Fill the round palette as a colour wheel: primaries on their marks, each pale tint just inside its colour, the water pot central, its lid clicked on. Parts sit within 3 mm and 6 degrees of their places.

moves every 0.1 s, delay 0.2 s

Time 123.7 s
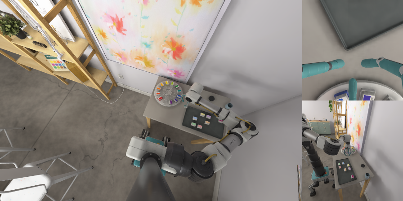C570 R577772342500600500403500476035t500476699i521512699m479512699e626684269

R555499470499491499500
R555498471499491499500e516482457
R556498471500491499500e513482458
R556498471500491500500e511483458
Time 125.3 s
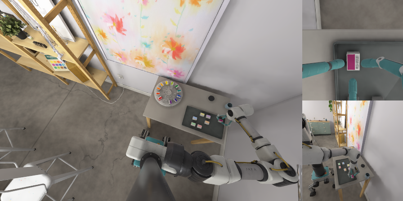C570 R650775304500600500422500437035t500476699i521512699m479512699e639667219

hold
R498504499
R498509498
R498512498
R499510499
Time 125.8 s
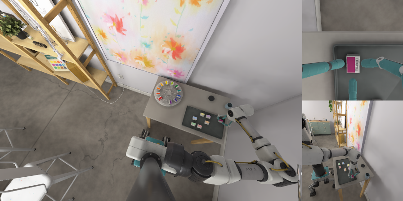C570 R651776304500600500422500437035t500476699i521512699m479512699e639667219

hold
R498502500
hold
Rt500504500i496497500m504498500
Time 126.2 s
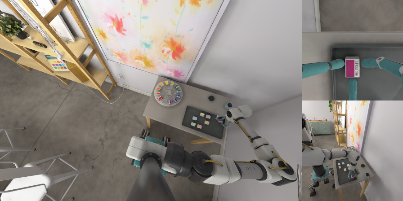C570 R650780304500600500422500437035t500476699i521512699m479512699e639668220

hold
R499498499t500504500i496497500m503498500
Rt500499500i501500500m503498500
Rt500504499i495497498m504497499
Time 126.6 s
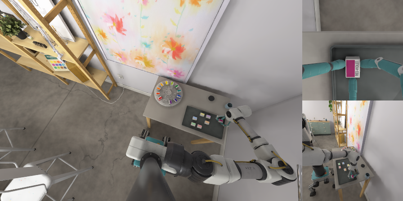C570 R650780304500600500422500437029t500479699i519511700m482511699e639668220

Rt500509497i489494496m509495497
Rt500510497i487493496m510494496
Rt500507498i491494497m508495497
R499494500i492493497
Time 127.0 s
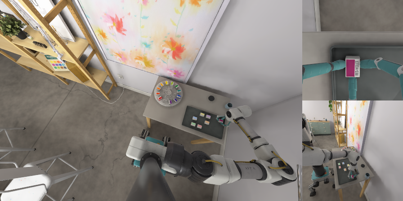C570 R650780304500600500422500437026t500480699i517511699m484509699e639668220

R499486500
R493479502500502500500m508496497
R484476505500507500500
R470478510500512500500
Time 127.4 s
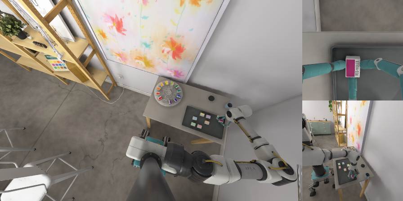C570 R650778304500600500422500437025t500480699i517511699m485509699e639668220

R456483515500517500500
R446489519500520500500e501502517
R441493522500521500500e500507523
R440495523500522500500e499510527
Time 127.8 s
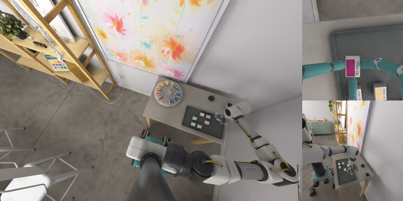C570 R641771307500600500415500448025t500480699i517510699m485509698e639667220

R439498522500522501500e498511529
R439499522500522501500
R440498522500521500500
R439499522500521500500
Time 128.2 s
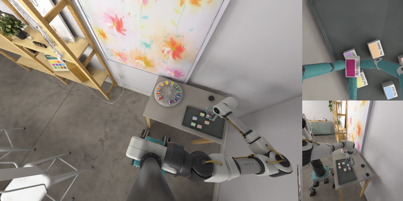C570 R620769315500600500404500472025t500480699i517510699m485509698e639670229

R439499522500522500500
R440499522500522500500
R440498522500522500500
R439498522500522501500e483516543
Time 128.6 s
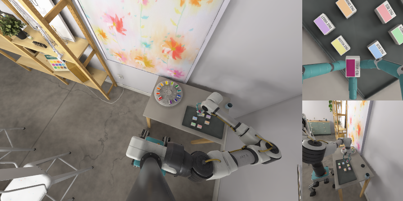C570 R599769324500600500400500499025t500480699i517510699m485509698e637676243

R439499522500522501500e481515543
R440499522500521500500
R440499522501521500500
R440499521501522500500
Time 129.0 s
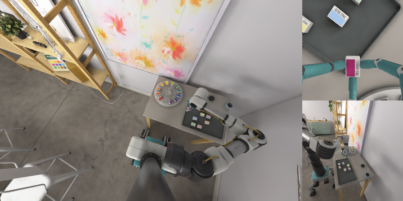C570 R577769332500600500404500527025t500480699i517510699m485509698e631682260

R440499521501522500500
R440499522500522500500
R439500522500521500500
R442501521500521500500e461513537
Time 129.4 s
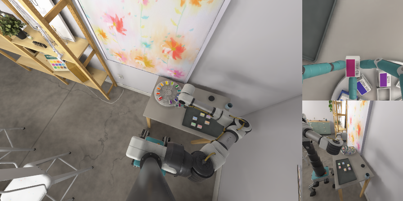C570 R556769340500600500414500552025t500480699i517510699m485509698e620689276

R447503518501521500500e463512531
R458503515501518500500
R471505510501514500500
R484503505501508500500
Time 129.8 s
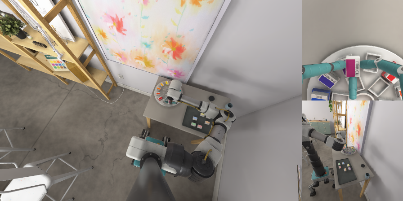C570 R536770348500600500431500573025t500480699i517510699m485509698e606694290

hold
R498500500
hold
R499499500500500500500
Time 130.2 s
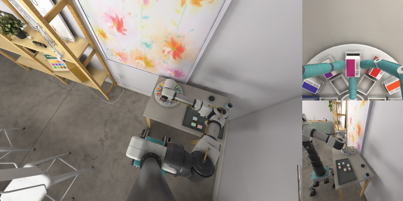C570 R528772351500600500441500581025t500480699i517510699m485509698e600697294

hold
R499501499
R499506499500501500500
R499510499
R499511500
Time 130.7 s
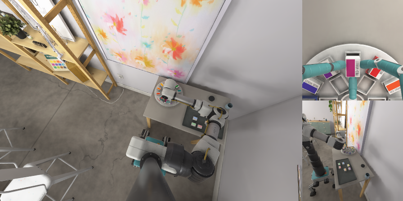C570 R528772351500600500441500581025t500480699i517510699m485509698e600697294

R498509500
R498507500
R499504499
R499502499
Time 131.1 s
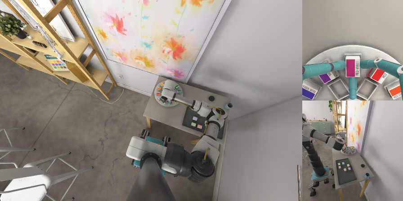C570 R528776351500600500442500581025t500480699i517510699m485509698e599699293

hold
hold
Ri491493497m507497498
hold
Rt500503499i496496499m503498499
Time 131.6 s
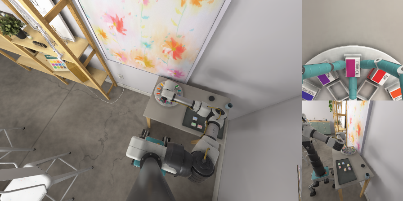C570 R528777351500600500442500581025t500480699i517510699m485509698e599700293

Rt500499500i499500500m500499500
Ri501501500m499500500
Rt500499500i501501500m499501500
Rt500498500i502501500m498501500
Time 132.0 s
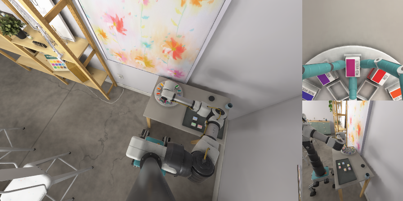C570 R528777351500600500442500581027t500479699i518510699m484509699e599700293

hold
Rm498501500
Rm498501500
R499495500t500499500i501500500m498501500
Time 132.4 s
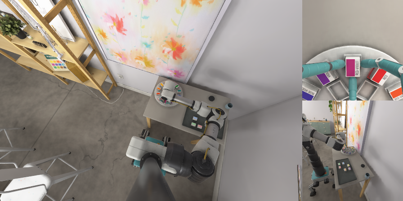C570 R528777351500600500442500581032t500477699i520512699m482511699e599700293

R499487500m498501501
R502483497500497500500
R507486493500493500500
R516492485499488500500
R525496478499483500500
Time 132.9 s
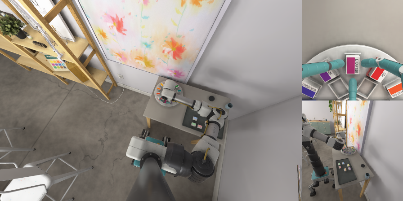C570 R529774351500600501441500581035t500476699i521512700m479512700e600698293

R531498473500480500500
R534498471500479500500
R535499471500478500500e533486470
R535499471500478499500
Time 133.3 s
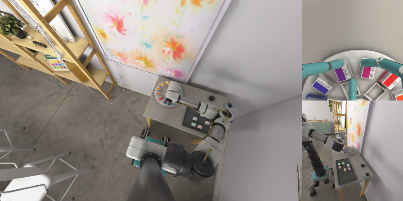C570 R537772344500600500427500568035t500476699i521512700m479512700e609695287

R534499471500478499500
R534499471499479500500
R534499471499479500500
R534499471499479500500
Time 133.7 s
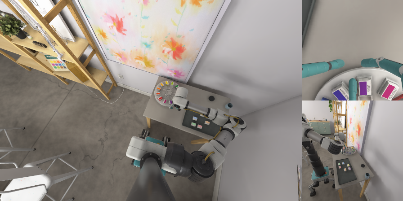C570 R549772334500600501411500545035t500476699i521512700m479512700e620691276

R534499471500479500500
R534499471500479500500
R535499470500478499500
R534499471500478499500
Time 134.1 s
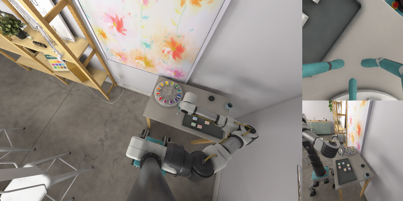C570 R562772324500600500402499520035t500476699i521512700m479512700e629686262

R534499471499478499500
R534499471499479500500
R535499471500479500500
R534499471500479500500
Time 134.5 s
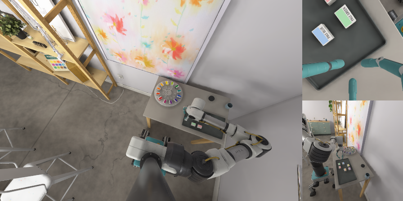C570 R575772313500600500400500492035t500476699i521512700m479512700e635680247

R534500470500478500500
R534501471500478500500
R533502472500478500500
R530503474500479499500
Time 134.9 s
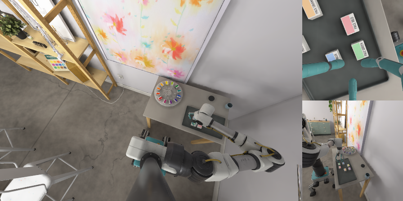C570 R588772303500600500406500466035t500476699i521512700m479512700e639674231

R524504480500482499500
R516504486500487499500
R508503492500492500500
hold
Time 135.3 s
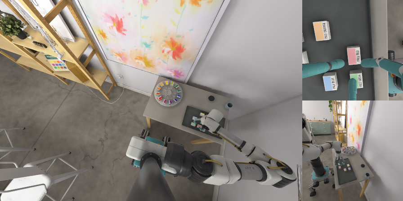C570 R599774294500600500418500443035t500476699i521512700m479512700e639669218

R500500499
hold
hold
hold
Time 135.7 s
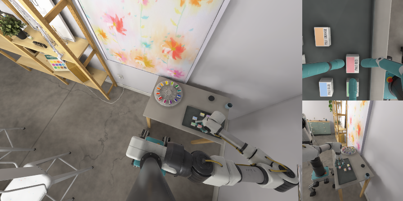C570 R601775292500600500422500437035t500476699i521512700m479512700e639668215

R498504499
R498509499
R499512499
R499510500
R499506500
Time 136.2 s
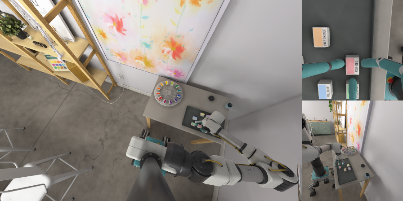C570 R601777292500600500422500437035t500476699i521512700m479512700e639668216

hold
hold
Rt500501501i497499500m503498500
Rt500504501i496497500m505497500
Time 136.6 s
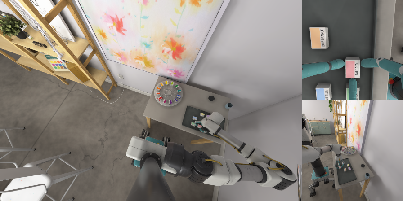C570 R601780292500600500422500437035t500476699i521512700m479512700e639669217

Rt500504500i496497500m505497500
Rt500506500i496497500m504498500
Rt500504498i495497498m505497498
Rt500508497i490494496m510494496
R499498499t500510497i487492495m513492495
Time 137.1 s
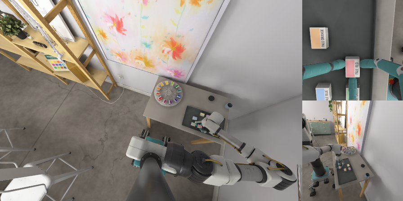C570 R601780292500600500422500437028t500479700i518510700m483510700e639669217

R499491499t500510497
R498483500
R494478504500504499500i487492495
R489479510500510499500m513492495
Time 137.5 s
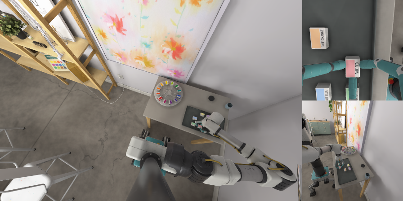C570 R602779291500600500422500437026t500480699i517510699m484509699e639669216

R481483517499516500500t500510497i486492495e502501518
R475487523499520500500e501506530
R472491527500522500500i487491495e500509534
R470494528500523500500e498512536
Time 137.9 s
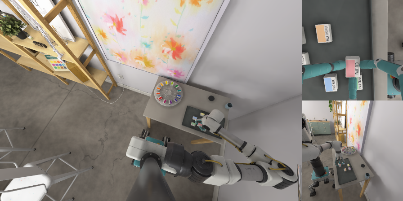C570 R598772295500600500416500446025t500480699i517510699m484509699e639669219

R470496528500523500500e497512536
R470497528500523500500
R470498528500522500500
R470498528500522500500
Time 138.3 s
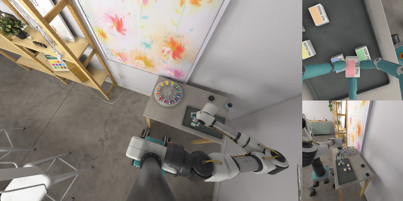C570 R588770305500600500404500471025t500480699i517510699m484509699e639673233

R470499527501523500500
R470499528501523500500
R471499527500523500500
R470498528500523500500
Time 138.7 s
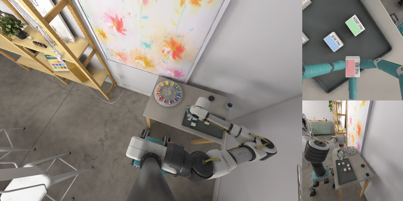C570 R578769315500600500400500499025t500480699i517510699m484509699e636678247

R470498528500523500500
R470499528501522500500
R471499528501522500500e482509532
R471499528501522500500m514493495
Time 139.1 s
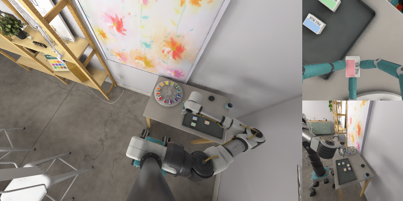C570 R568769325500600500404500528025t500480699i517510699m484509699e630683261

R470498528501523500500
R470499527500523500500
R470499527500523500500
R470499528500523500500
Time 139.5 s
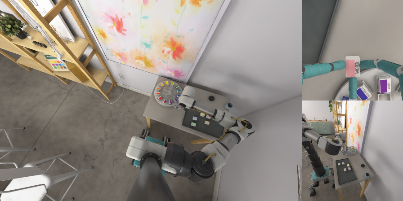C570 R558769336500600500416500554025t500481699i517510699m485510699e623687273

R471499527501522500500
R471499527501522500500
R471499528501523500500
R470500528500523500500e471505526
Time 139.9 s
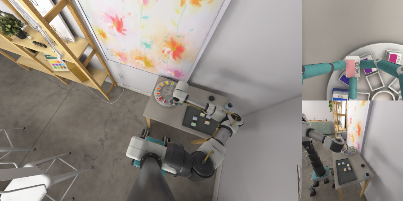C570 R547769346500600500435500576025t500481699i517510699m485510699e614691284

R470500528500523500500
R470500527501522500500
R473502525501522500500
R476503522501521500500
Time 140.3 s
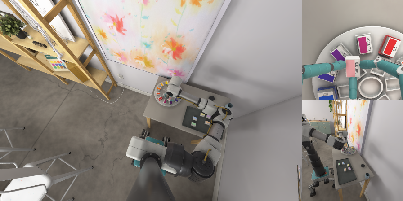C570 R537770356500600500460500591025t500481699i517510699m485510699e603693293

R483504516501517500500
R489503510501511500500
R495502504
R497500501500502500500
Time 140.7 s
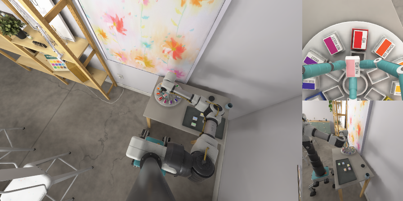C570 R529771365500600500485500599025t500481699i517510699m485510699e593696299

hold
hold
hold
R500504499500501500500
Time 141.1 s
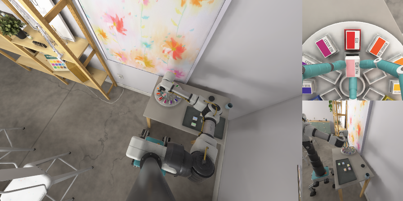C570 R528772366500600500490500599025t500481699i517510699m485510699e592697300

R500509499500503500500
R500512499
R499510500
R499508500
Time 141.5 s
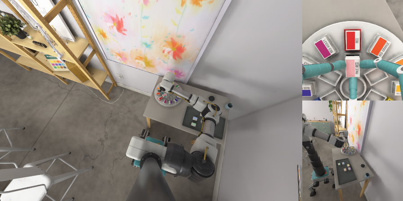C570 R528774366500600500492500600025t500481699i517510699m485510699e592697300

R499506499
hold
R499501499
Rt500509498i486491495m512492496
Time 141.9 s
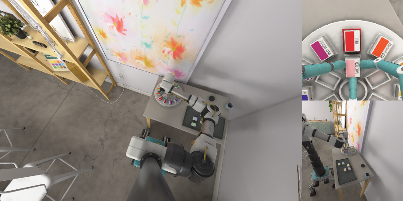C570 R528777366499600500492500600025t500481699i517510699m485510699e591699299

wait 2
Rt500505499i493495498m506496498
Rt500501500i500501500m500501500
Rt500499500i501501500m499501500
Rt500499500i501501500m499501500
Rt500498500i502500500m498501500
